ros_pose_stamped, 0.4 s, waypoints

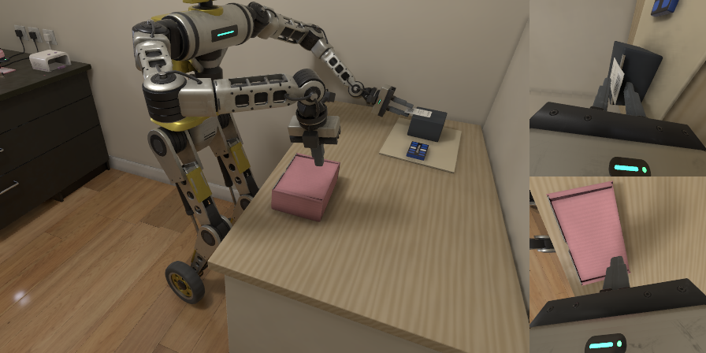R 526 -139 149, 11 27 -96, 96 22 17, 0. L 579 497 84, 98 10 -17, -17 -2 -98, 25. Base. Camera 831 -833 600, -46 69 -56, 82 57 2
right_pose: {position: {x: 0.5256, y: -0.1390, z: 0.1492}, orientation: {x: -0.608, y: -0.780, z: -0.143, w: 0.042}}
right_gripper: {position: 0.0000}
left_pose: {position: {x: 0.5790, y: 0.4966, z: 0.0836}, orientation: {x: -0.568, y: 0.514, z: -0.432, w: 0.476}}
left_gripper: {position: 0.0250}
base: {forward: 0.0000, left: 0.0000, turn_left: 0.000}

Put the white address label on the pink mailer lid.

right_pose: {position: {x: 0.5256, y: -0.1390, z: 0.1493}, orientation: {x: -0.609, y: -0.779, z: -0.140, w: 0.041}}
left_pose: {position: {x: 0.5811, y: 0.4970, z: 0.0840}, orientation: {x: -0.573, y: 0.509, z: -0.430, w: 0.477}}
